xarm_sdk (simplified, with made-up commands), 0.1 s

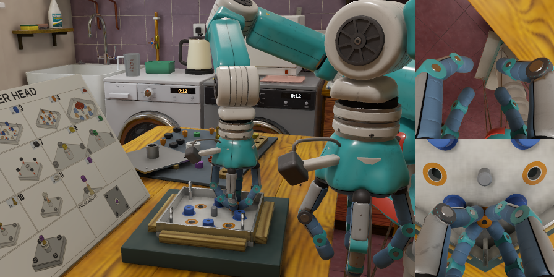R 406 -50 52, 1 0 -100, -43 -90 0, 9, tips 0 -11 121, 10 0 122, 0 12 121, -12 0 122. L 378 302 146, 1 0 -100, 88 -47 1, 38, tips 0 25 123, 25 0 123, 0 -26 123, -25 0 123. Base. Camera 606 666 383, -20 -94 -27, -98 21 -1
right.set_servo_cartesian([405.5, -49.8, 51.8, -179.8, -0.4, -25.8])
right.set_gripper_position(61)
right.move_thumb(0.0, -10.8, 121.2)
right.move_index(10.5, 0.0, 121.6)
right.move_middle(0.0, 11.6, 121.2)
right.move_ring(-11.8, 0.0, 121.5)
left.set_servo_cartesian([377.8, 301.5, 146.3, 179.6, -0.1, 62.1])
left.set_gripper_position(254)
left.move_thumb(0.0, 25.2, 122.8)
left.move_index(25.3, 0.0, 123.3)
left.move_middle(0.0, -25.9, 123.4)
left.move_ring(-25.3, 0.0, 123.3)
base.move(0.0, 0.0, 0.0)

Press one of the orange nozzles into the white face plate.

right.set_servo_cartesian([404.6, -51.6, 36.8, -180.1, -0.1, -25.7])
right.set_gripper_position(0)
right.move_thumb(0.0, 7.5, 108.6)
right.move_index(-18.1, 0.0, 99.2)
right.move_middle(0.0, -16.1, 100.7)
right.move_ring(17.3, 0.0, 99.5)
left.set_servo_cartesian([378.7, 301.6, 145.8, 179.7, -0.1, 62.1])
left.set_gripper_position(256)
left.move_thumb(0.0, 25.3, 122.8)
left.move_index(26.2, 0.0, 123.1)
left.move_middle(0.0, -26.1, 123.1)
left.move_ring(-26.2, 0.0, 123.1)
